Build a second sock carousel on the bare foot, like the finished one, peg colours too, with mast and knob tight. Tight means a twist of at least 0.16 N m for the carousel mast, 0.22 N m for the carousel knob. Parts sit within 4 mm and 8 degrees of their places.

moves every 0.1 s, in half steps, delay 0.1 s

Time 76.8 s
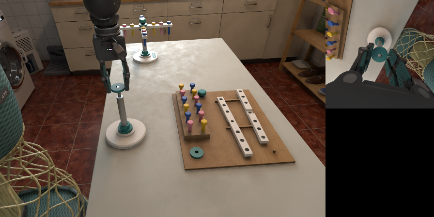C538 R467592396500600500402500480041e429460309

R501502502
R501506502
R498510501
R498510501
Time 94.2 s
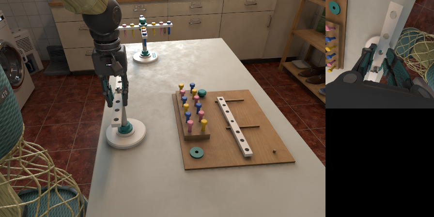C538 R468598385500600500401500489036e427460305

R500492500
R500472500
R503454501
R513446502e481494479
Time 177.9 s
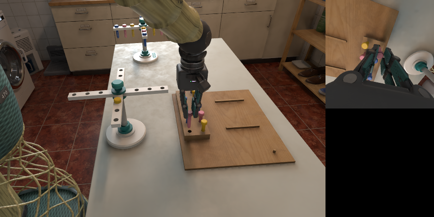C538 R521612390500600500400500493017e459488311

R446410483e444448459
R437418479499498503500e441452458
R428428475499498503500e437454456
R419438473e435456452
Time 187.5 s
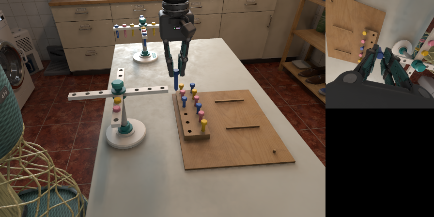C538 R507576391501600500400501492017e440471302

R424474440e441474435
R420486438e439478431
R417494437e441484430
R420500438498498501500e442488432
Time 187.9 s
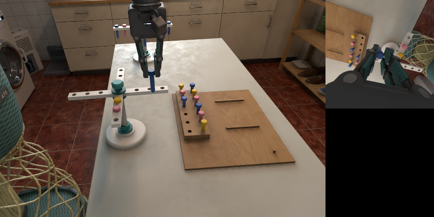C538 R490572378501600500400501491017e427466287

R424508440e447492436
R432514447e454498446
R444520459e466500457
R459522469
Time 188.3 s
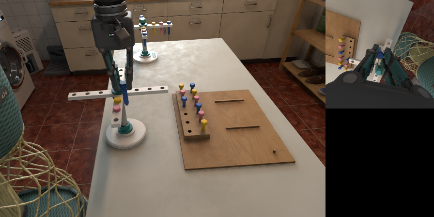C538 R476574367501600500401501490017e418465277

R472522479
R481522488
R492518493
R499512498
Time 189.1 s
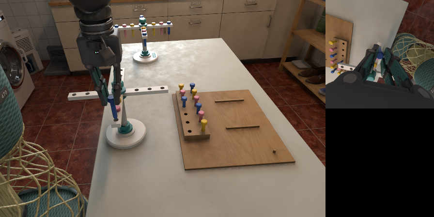C538 R470580363500600500400500490017e415465273

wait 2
R500506500
R498512501
R499518503e511508498
R501522502e513510499
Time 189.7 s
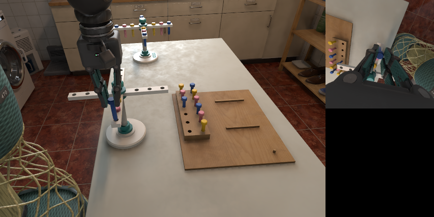C538 R470582363500600499401500490017e416465273

R500526500e514506504
R500530500
R500536500
R500538500
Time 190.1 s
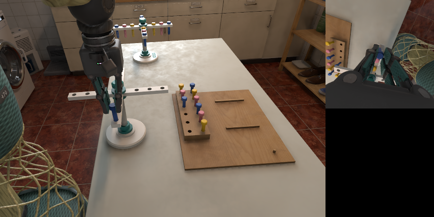C538 R470587363500600500401500490017e419466275

R500538500
R500536500
R500532500e519510505
R498528501
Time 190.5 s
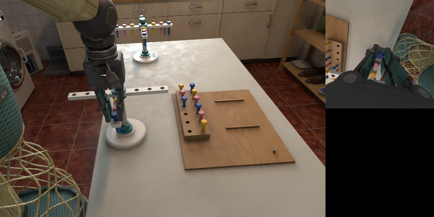C538 R470593363500600499401500490017e421467277

R500516500
R500502500500500500513
hold
R500500500
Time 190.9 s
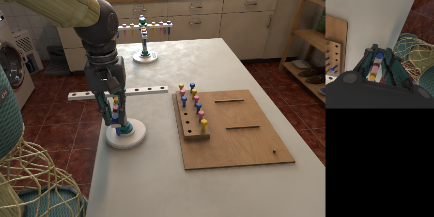C538 R470595363500600500401500490029e423468277

hold
hold
hold
R501480502
R506460503
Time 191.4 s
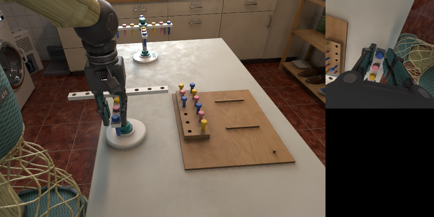C538 R471594363500600500401500490030e422467277

R526458513e500500496
R549470525e523508512
R578492538e546514536
R593510545501502502500e563520553
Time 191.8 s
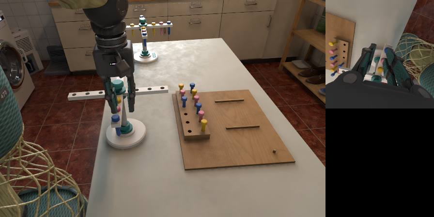C538 R478587366500600500401500490030e423467278

R599520547e571524558
R598526545499502498500e571530558
R597532543501502497500e568536558
R595538544e566540559
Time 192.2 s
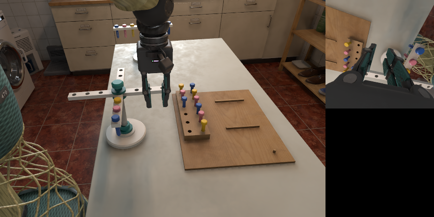C538 R500592376499600499400499491030e438473290

R591544542501502497500e566544559
R588552539e564550558
R582558538e560554555
R573560534e554554549
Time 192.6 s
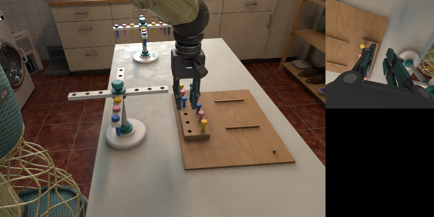C538 R520602385499600500400499492030e453483303

R560556528e547548542
R547554521e539544535
R532548516e529536527
R522540510500502500500
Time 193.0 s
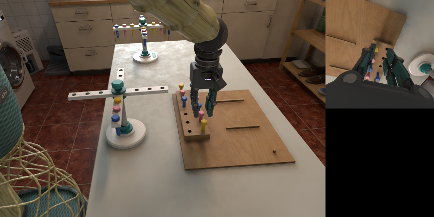C538 R533616391500600500400500492030e465496313

R512526505
R504516502
R501508502501500497500
hold
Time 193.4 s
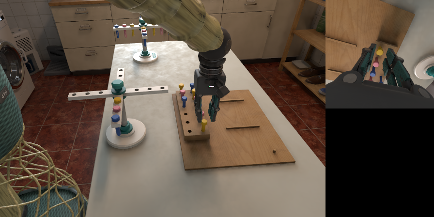C538 R534620392500600500400500493030e467499315

hold
hold
R497510499
R497520499
R498524501
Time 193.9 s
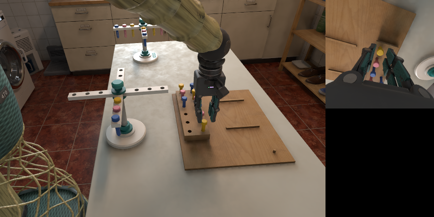C538 R534621392500600500400500493030e467499316

R501520502
R500510500
R500502500
R500500500500500500470
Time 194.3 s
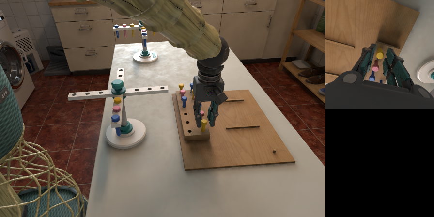C538 R534625392500600500400500493030e468500317

hold
hold
hold
hold
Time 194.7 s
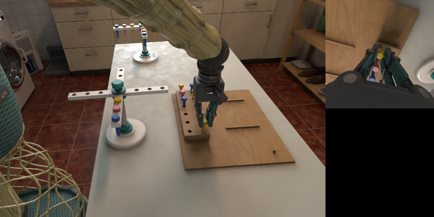C538 R534625392500600500400500493017e468500317

hold
R498480501e497496490
R498458501e489484485
R492434502e479470487
R482418506e470458488
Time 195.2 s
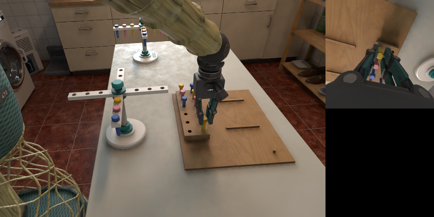C538 R534619392500600500400500493017e466497314

R470410508e464450486
R458406511e460446486
R452404514500498500500e455446487
R450406513e454450485
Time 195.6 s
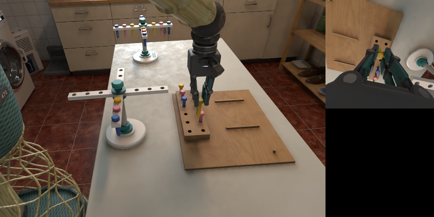C538 R528602393501600500400501493017e459488312

R446412515499498503500e455452487
R440418516e455454489
R430430520e453454490
R418448522e454458492
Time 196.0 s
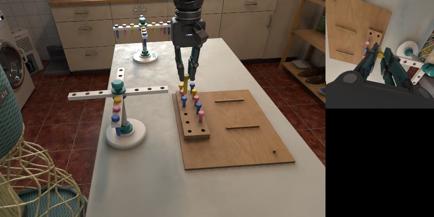C538 R514580397500600500400500492017e446474308

R410466525500498500500e456460496
R404480526e458464499
R400492528e461468504
R399498526e463470508
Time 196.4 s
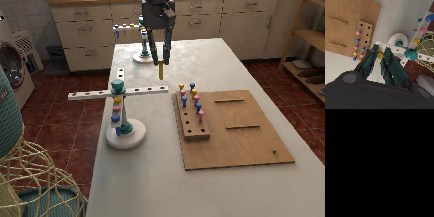C538 R497574402501600500400501491017e438467308

R406504525e468474509
R412510524501498502500
R426516520
R443518517e487490514
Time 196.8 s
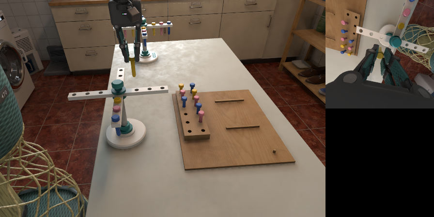C538 R474575407501600500401501490017e429460312

R459520512
R474518506
R484514505
R492510502
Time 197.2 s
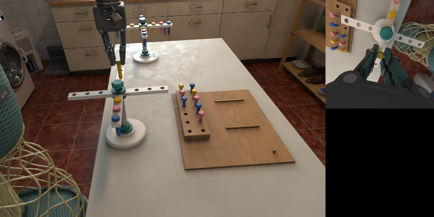C538 R466579410501600500401500490017e428459314

R498506501
R500504500
hold
hold
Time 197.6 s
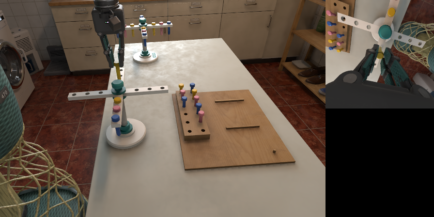C538 R466580410500600500401500490017e428459315

hold
R500504500
R500510500
R498518501
